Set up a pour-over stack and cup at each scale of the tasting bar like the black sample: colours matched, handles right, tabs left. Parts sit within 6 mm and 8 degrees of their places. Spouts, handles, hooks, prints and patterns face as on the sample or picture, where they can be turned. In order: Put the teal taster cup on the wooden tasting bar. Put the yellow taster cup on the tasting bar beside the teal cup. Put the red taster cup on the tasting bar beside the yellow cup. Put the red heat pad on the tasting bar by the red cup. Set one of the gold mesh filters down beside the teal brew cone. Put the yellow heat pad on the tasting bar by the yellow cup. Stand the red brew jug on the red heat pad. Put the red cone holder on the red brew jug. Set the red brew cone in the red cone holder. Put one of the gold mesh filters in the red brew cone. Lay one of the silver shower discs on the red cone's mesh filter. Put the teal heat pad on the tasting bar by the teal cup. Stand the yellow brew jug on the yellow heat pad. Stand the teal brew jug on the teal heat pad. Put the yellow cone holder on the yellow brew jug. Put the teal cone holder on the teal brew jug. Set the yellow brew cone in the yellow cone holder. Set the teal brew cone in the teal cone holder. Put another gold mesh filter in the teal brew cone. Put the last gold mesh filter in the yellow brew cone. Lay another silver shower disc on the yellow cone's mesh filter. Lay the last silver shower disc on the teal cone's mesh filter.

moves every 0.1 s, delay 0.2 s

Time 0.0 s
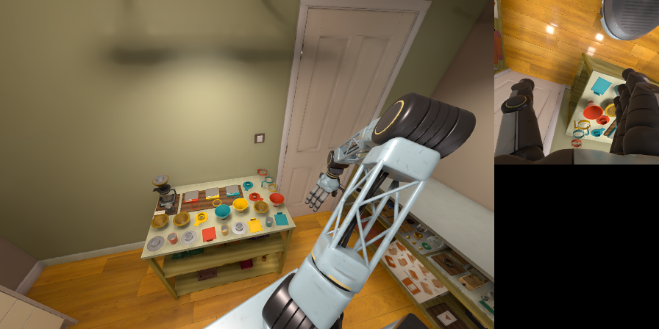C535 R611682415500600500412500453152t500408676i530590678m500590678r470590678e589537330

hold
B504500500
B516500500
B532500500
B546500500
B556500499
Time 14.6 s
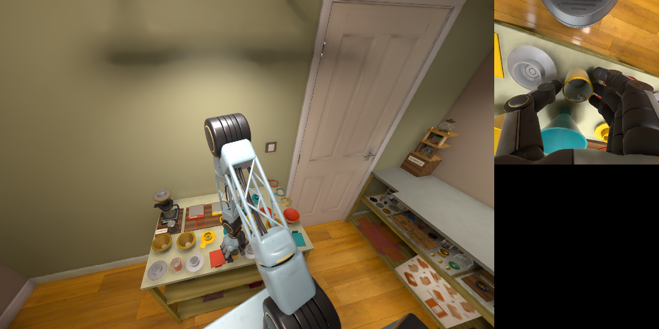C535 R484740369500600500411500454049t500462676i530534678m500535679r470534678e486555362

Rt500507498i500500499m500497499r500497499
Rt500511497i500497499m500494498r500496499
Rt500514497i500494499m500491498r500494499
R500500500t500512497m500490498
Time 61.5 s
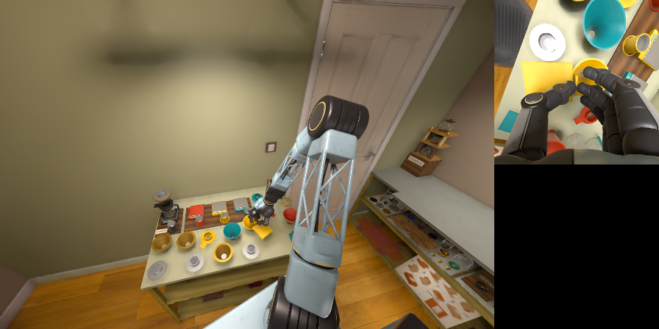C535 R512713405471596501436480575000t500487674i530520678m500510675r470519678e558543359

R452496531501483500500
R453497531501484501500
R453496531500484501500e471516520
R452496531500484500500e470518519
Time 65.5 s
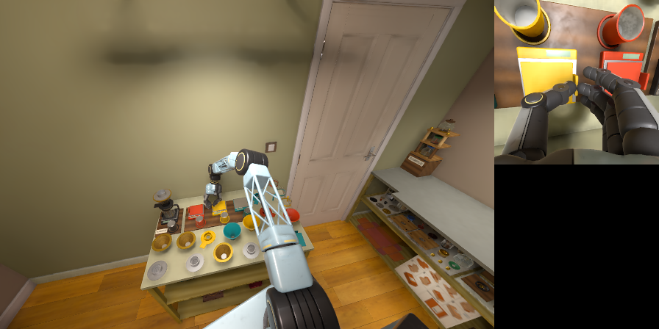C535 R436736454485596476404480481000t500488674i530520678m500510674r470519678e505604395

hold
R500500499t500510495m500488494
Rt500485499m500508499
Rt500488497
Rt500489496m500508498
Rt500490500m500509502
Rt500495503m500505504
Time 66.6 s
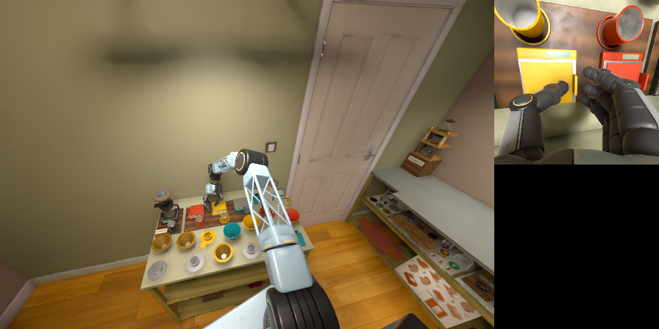C535 R436736454485596476404480481024t500474674i530520678m500521676r470519678e505604395

Rt500500505
Rt500499503
Rt500496500
Rt500494496
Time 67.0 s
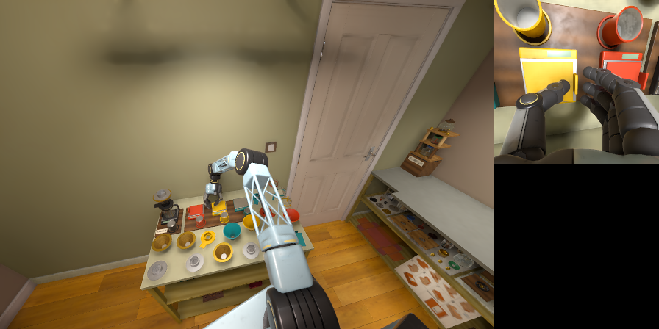C535 R436735454485596476404481481022t500476679i530520678m500521678r470519678e505604395

R500498499t500502496m500499500r500501500
R501485500t500500497i500504499m500503500r500505500
R512473505t500497499i500508500m500507500r500508500
R529470512502500500500t500492500i500511500m500510500r500510500
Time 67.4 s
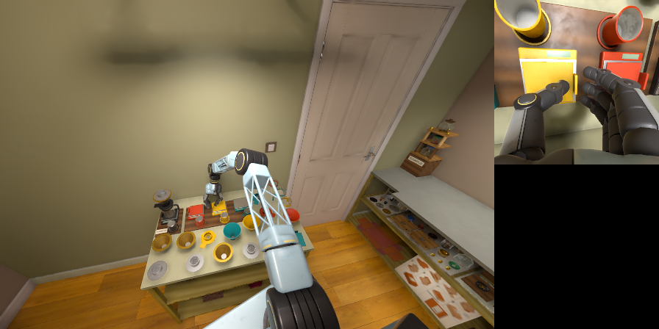C535 R436735454485596476404481481022t500475675i530520678m500521678r470520678e505602394

R544475519503500499500t500489501i500511500m500511500r500511500
R550479521504500499500t500488501i500511500m500511500r500512500
R551483521504500499500t500487501i500511500m500511500r500512500
R551485522504500498500t500487500i500512500m500512500r500512500
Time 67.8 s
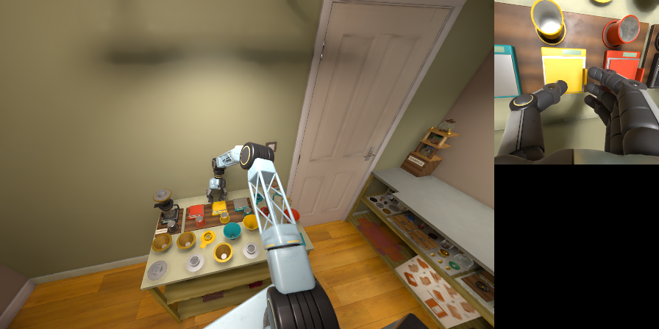C535 R449724459486597479404482480040t500468675i530531678m500531678r470531678e514593393

R552487522504501498500t500487500i500512500m500512500r500511500
R551487522505501498500t500488500i500512500m500512500r500511500
R552487522505501498500t500489500i500511500m500510500r500510500
R552487522505500498500i500507500m500507500r500507500
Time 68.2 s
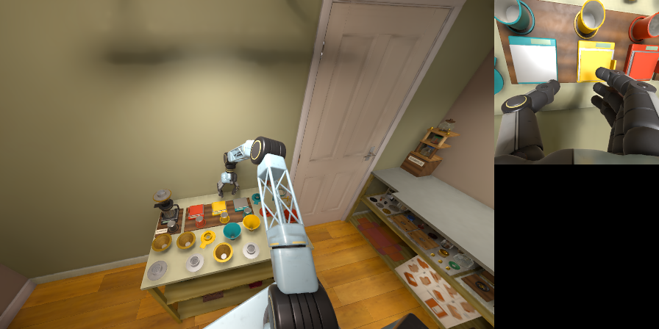C535 R470718468487598485403484480069t500453676i530545678m500545678r470545678e526587392

R551488523505500498500
R552488522505500498500r500502500
R552488521505500498500
R552488522504501498500
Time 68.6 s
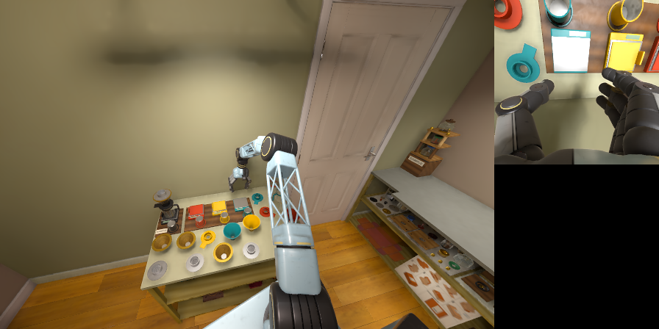C535 R490713478490599492403488479085t500445676i530553678m500554678r470553678e535584391

R552488522504501498500
R551489522505500498500
R551489522505500498500
R552488522505501498500
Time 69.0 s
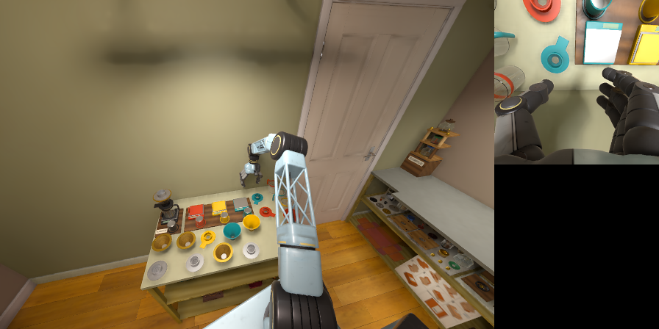C535 R512708487492600497403492479086t500444676i530554678m500554678r470554678e544583390

R551488522505501498500
R552489522505500498500
R551491522505500498500
R550494521505500498500
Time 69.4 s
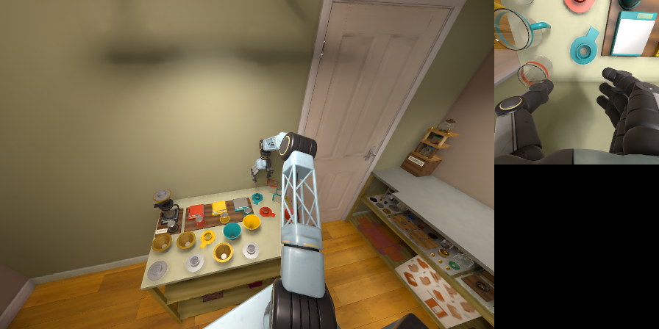C535 R532703496494600504402495479086t500444676i530554678m500554678r470554678e553584389

R543497518504501498500
R533500514504501498500
R520503509
hold
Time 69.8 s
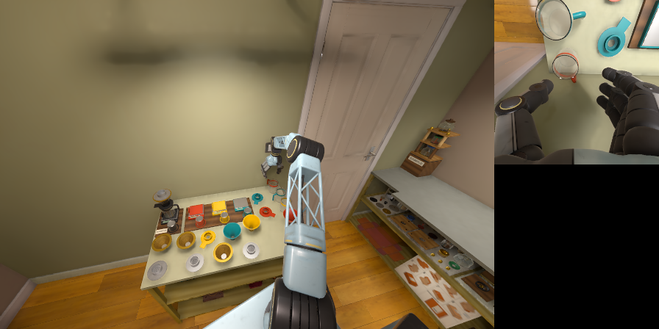C535 R551701504496599510402498480086t500444676i530554678m500554678r470554678e559589390

R502500501
hold
hold
R501509499500499500500
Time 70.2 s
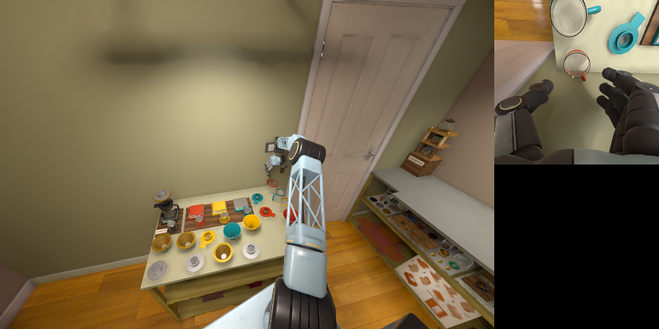C535 R555702506497599511402500480086t500444676i530554678m500554678r470554678e560590390

R502520498
R502534499500499500500
R501541500500498500500
R500543500
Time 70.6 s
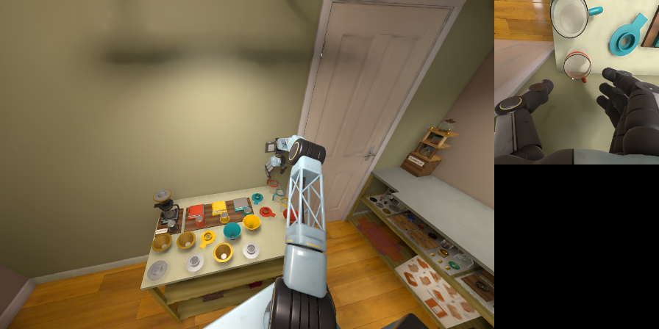C535 R556707506497599511402500479086t500444676i530554678m500554678r470554678e561594391

R500539500
R500530499
R499522500
R500511500
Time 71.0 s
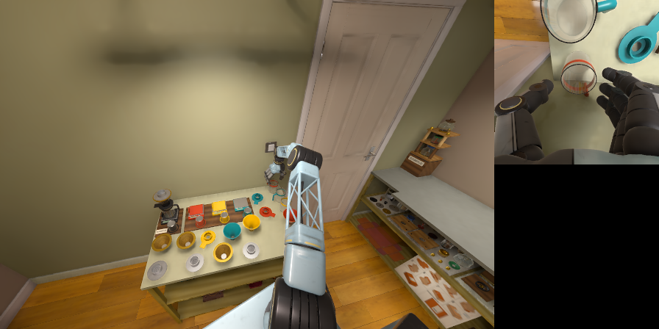C535 R556724506497599511403499477086t500444676i530554678m500554678r470554678e561604394

hold
hold
hold
R500500500
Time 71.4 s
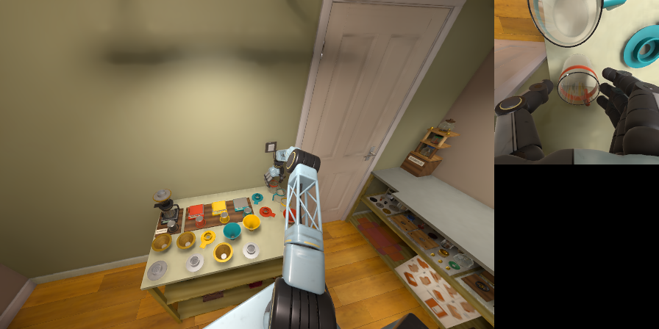C535 R556728506497599511403500477086t500444676i530554678m500554678r470554678e561605395

Rt500504500i500497500m500496500r500497500
Rt500507500i500493500m500493500r500493500
Rt500510500i500490500m500490500r500490500
Rt500511500i500489500m500501500r500489500
Rt500501500i500501500m500501500r500501500
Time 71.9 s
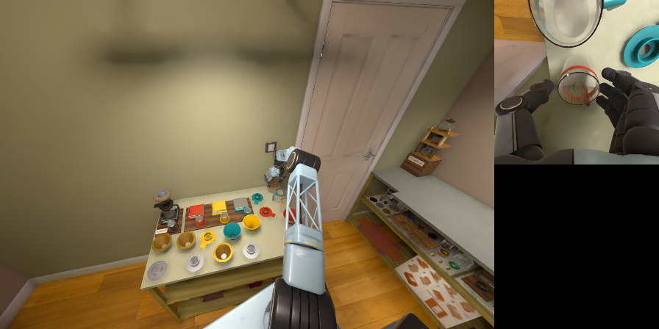C535 R556728506497599511403500477078t500448676i530549678m500550678r470550678e561605395

Rt500506499i500500499m500496499r500500499
Rt500512498i500497499m500489499r500497499
Rt500516497i500493499m500489499r500493499
R500496494t500519496i500489499m500484499r500489499
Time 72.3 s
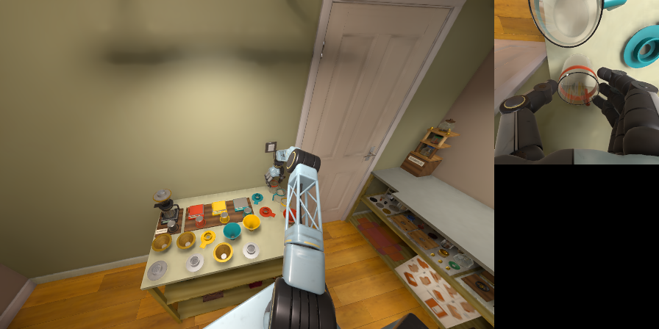C535 R556728506497599511403500477072t500454676i530545678m500550678r470545678e561605395

R499491484t500518496i500491499m500482498r500491499
R493482477501504500500t500519496i500492499m500480498r500491499
R481473476500511500500
R467471478500517500500r500493499e479456489
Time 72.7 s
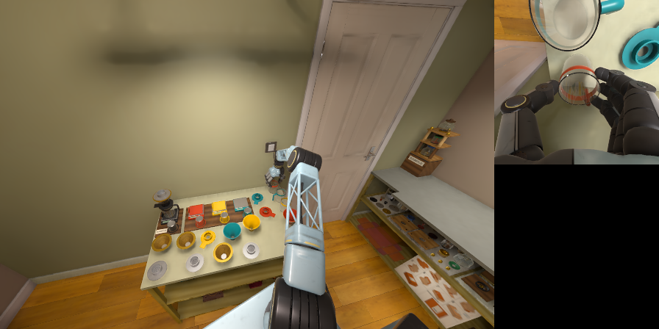C535 R556726502497599512403500478069t500457675i530539677m500550678r470540677e561597392

R454478480499520500500
R449486481499521500500
R445490482499520500500
R445492481499520500500
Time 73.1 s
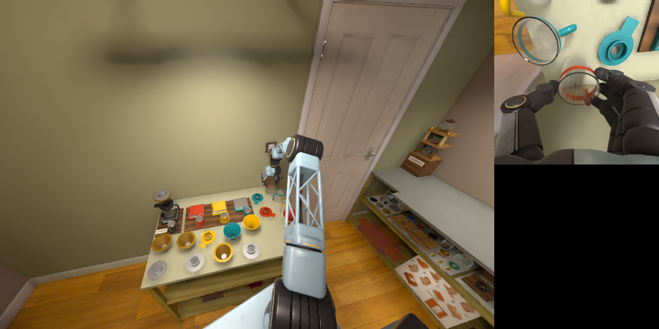C535 R542716493500599513400500502069t500457675i530539677m500550678r470539677e550581389

R445493481499520500500
R446494481499520500500
R445494482499520500500
R446494481500519500500
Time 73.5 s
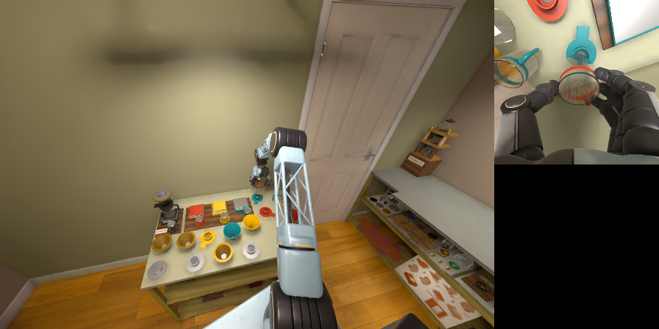C535 R520713486503599512405500530069t500457675i530539677m500550678r470539677e531574386

R446494481500519500500
R446495481500520500500
R445496481499520500500
R445495481499520500500
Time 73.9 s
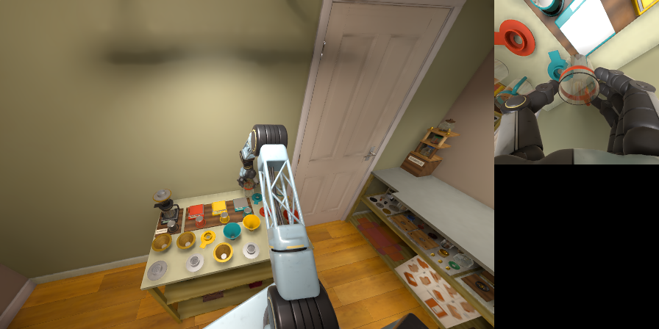C535 R498711478506599510416500555069t500457675i530539677m500550678r470539677e513570382

R446494482500520500500
R446494481500520500500
R446495481500519500500
R446495481500520500500
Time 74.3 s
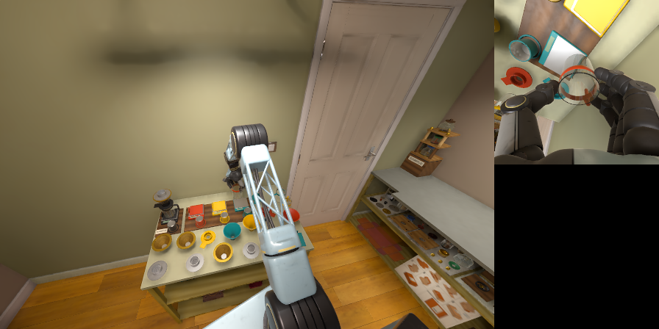C535 R476710470509599508436500577069t500457675i530539677m500550678r470539677e496569377

R446495482500520500500
R446495482500520500500
R446496481500519500500
R447496481500520500500
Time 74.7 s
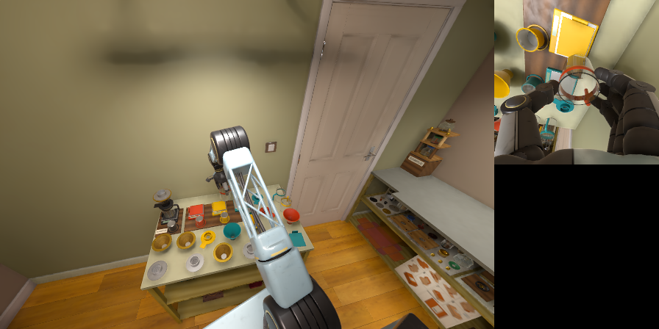C535 R454708463511599505460500592069t500457675i530539677m500550678r470539677e480571371

R446497481500520501500
R446499482500520500500
R446501481500519500500
R447507481500519500500
